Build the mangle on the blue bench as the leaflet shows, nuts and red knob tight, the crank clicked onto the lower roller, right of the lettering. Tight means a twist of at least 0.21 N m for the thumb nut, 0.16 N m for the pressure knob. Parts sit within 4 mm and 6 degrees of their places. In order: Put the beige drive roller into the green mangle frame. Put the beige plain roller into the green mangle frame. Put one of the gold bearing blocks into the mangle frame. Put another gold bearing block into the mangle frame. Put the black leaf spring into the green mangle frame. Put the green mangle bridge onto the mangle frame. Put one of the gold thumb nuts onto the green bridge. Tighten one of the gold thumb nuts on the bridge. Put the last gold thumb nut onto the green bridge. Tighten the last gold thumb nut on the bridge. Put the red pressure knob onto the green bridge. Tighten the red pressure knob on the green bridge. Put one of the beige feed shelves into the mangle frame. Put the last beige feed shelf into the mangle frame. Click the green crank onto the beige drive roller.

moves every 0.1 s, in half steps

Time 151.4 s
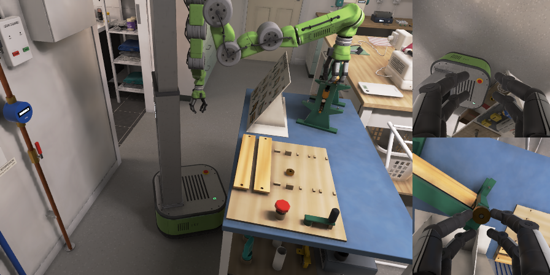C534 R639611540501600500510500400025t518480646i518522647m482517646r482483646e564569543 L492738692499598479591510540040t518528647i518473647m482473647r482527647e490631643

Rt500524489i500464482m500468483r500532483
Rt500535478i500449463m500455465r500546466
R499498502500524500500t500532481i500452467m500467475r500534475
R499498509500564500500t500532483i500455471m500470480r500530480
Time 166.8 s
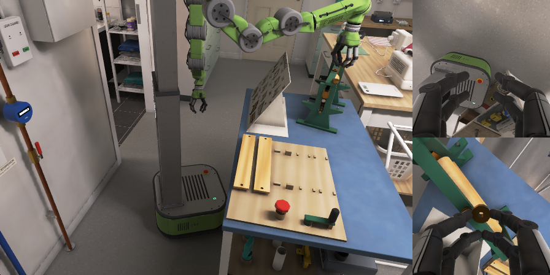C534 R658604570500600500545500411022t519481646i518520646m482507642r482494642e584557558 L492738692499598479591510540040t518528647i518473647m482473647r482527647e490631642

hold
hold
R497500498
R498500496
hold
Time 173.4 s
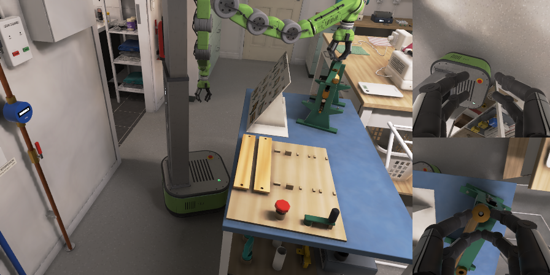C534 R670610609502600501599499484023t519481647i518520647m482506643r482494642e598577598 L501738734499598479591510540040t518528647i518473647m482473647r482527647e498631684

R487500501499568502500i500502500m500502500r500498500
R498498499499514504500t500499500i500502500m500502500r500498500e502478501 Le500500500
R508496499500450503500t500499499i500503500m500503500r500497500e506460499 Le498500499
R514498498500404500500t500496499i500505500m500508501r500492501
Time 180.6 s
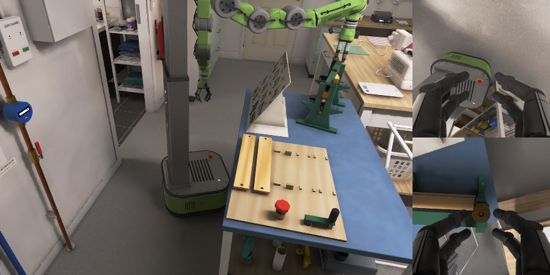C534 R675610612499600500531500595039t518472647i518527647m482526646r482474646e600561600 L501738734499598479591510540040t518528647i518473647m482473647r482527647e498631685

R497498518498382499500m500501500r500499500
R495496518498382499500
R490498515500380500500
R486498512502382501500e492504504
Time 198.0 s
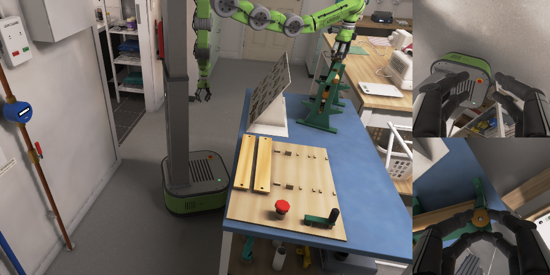C534 R673611612499600500571501570018t519482645i518517645m482505641r482495640e601570600 L501738734499598479591510540040t518528647i518473647m482473647r482527647e498631685

R498496486500550497500t499525488i501466481m500480488r500520488
R498496486500550497500
R498496486500538500500
R500496486500520500500
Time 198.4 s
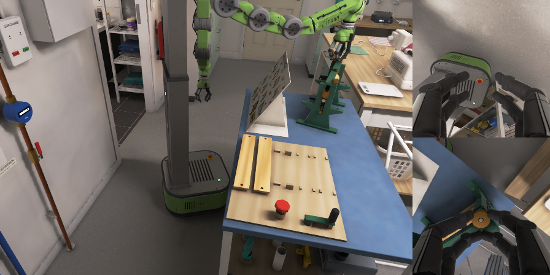C534 R672611612499600500589501545018t518483645i518516645m482505641r482495640e600572600 L501738734499598479591510540040t518528647i518473647m482473647r482527647e498631685

hold
Rt501524489i501468482r500519489
Rt501522489i501469483m500482489r500518489
Rt500511496i501484494m500491496r500509496
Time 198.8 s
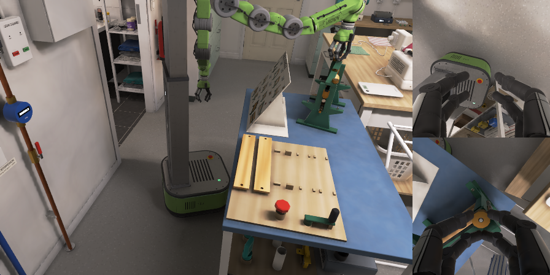C534 R672611612499600501590501543018t518482645i518516645m482505641r482495640e600572600 L501738734499598479591510540040t518528647i518473647m482473647r482527647e498631685

Rt499500500i500499500m500499500r500501500
Rt499499500i500501500m500501500r500499500
Rt500499500i500501500m500501500r500499500
Rt500499499i500500499m500501499r500498499
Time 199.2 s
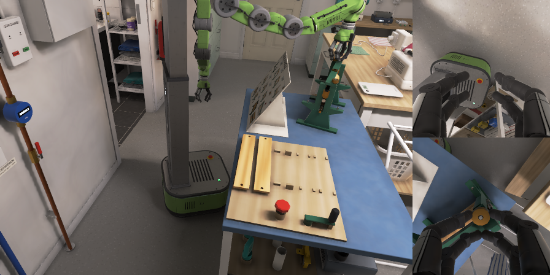C534 R672611610499600500591500542025t518479646i518521646m482508642r482493641e600572599 L501738734499598479591510540040t518528647i518473647m482473647r482527647e498631685

Rt500498500i500500499m500502500r500497500
Rt500493500i500505500m500513503r500487503
Rt501491500i500507500m500516504r500484504
Rt501494501i500507501m500515504r500485505
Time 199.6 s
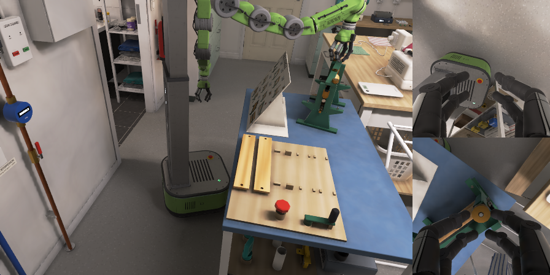C534 R673611610499600500591500542035t518473646i518524646m482517644r482484643e600572599 L501738734499598479591510540040t518528647i518473647m482473647r482527647e498631685

Rt500499501i500503501m500510503r500490503
R498498499500498500500t500502501r500494502
R498498499500494500500m500503501
R500496500500472500500
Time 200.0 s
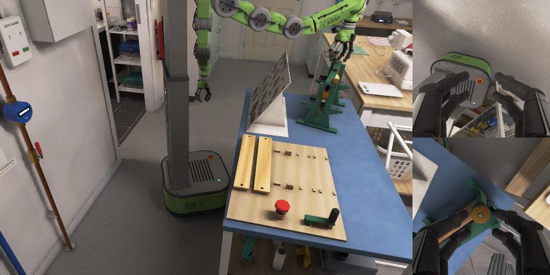C534 R673611610499600500590501544039t518473647i518527647m482526647r482474646e600571599 L501738734499598479591510540040t518528647i518473647m482473647r482527647e498631685

R505496503500440500500r500499500
R507496507501418498500m500501500
R506500509501412498500t500501500i500499500m500499500r500501500
R503498510500410500500t500507500i500493500m500494500r500506500
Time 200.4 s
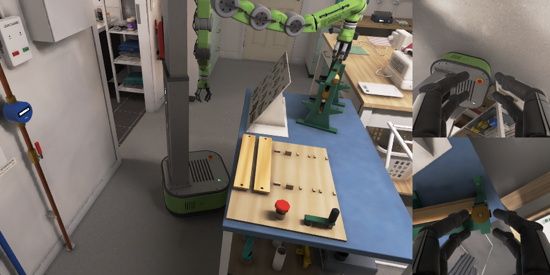C534 R675611611500600500556500583038t518473647i518527647m482527647r482473647e601568600 L501738734499598479591510540040t518528647i518473647m482473647r482527647e498631685

R502496511500410500500t500508500i500492500m500493500r500507500
R499498509500434500500t500512496i500482494m500483495r500517495
R498498503501468498500t500502500i500498500m500498500r500502500
Rt500500499m500497501r500503501
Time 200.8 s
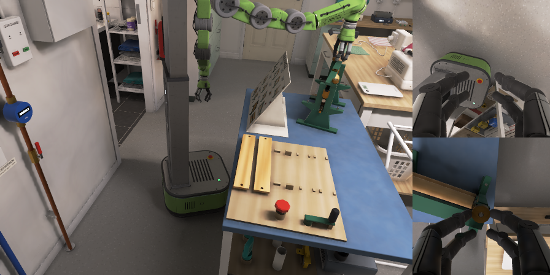C534 R675611613499600500513500599026t519479646i518521646m482515644r482485644e601566601 L501738734499598479591510540040t518528647i518473647m482473647r482527647e498631685

Rt500517494i500476491m500483493r500517493
Rt500533484i500456474m500461476r500539476
Rt500533482i500454470m500461473r500539473
Rt500528487i500460478m500478487r500522487
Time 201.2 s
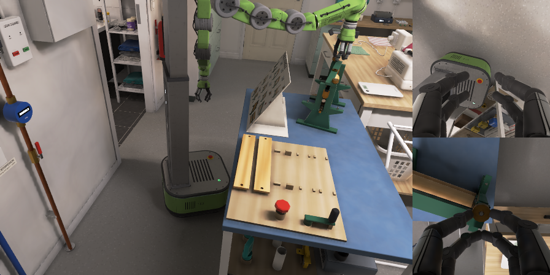C534 R676611613500600500513500599022t518482646i518520646m482505641r482495640e601566601 L501738734499598479591510540040t518528647i518473647m482473647r482527647e498631685

Rt500525489i500463481m500481490r500519490
Rt500525489i500462480m500479489r500520489
Rt500526488i500461479m500478487r500522487
R490498500500504500500t501525488i500462480r500521488
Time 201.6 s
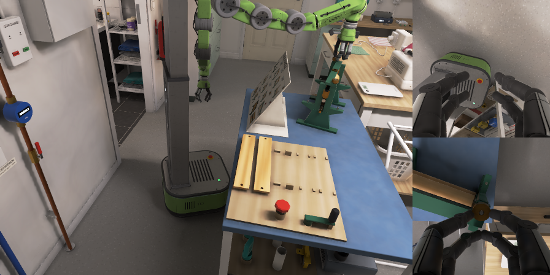C534 R676611613500600500513500599021t518482646i518519646m482505641r482495641e601566601 L501738734499598479591510540040t518528647i518473647m482473647r482527647e498631685

R490498498500520500500t501522490i500466483m500482490r500518490
R489498495499536502500t501520491i500469485m500486492r500515492
R489498495499542502500t501518492i500471487m500488494r500513494
R488498496500544500500t501517493i500473488m500489495r500511495
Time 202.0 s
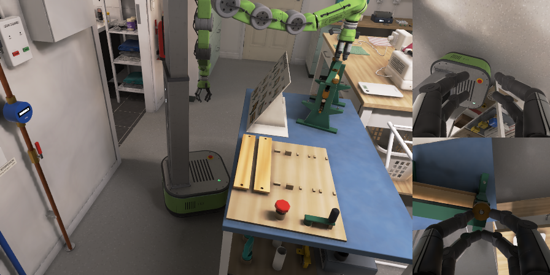C534 R676611612500600499532501595021t517482646i518519646m482505642r482495642e601567601 L501738734499598479591510540040t518528647i518473647m482473647r482527647e498631685

R485498497502544501500i500474489m500490495r500510495
R484498498502540501500t501516494i499475490
R487498501502526501500t502515494i499476490m500491496r500509496
R492498501500512500500i499476490m500492496r500508496
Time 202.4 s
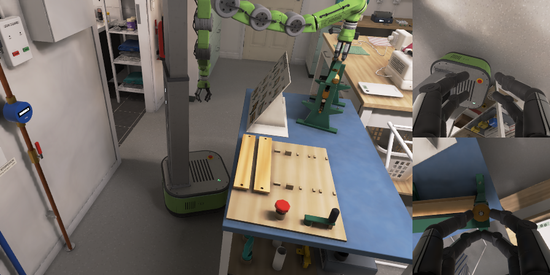C534 R675611611500600500555500584022t518482646i518520647m482505642r482494642e601568600 L501738734499598479591510540040t518528647i518473647m482473647r482527647e498631685

Rt501514495i499478491m500493497r500507497
Ri499479492m500494497r500506497
R494498501500504500500t501513495i499480492m500495498r500505498
R493498500500514500500i499480493
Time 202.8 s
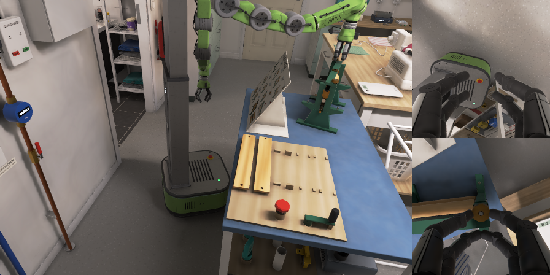C534 R675611611500600500556500583022t518481647i518519647m482506642r482494642e601568600 L501738734499598479591510540040t518528647i518473647m482473647r482527647e498631685

R491498499500526500500t501512495i499481493m500496498r500504498
R490498498502532501500i499482493
R492498497502530501500i499482493m500497498r500503498
R494498498500520500500t501513495i499480493m500495498r500505498
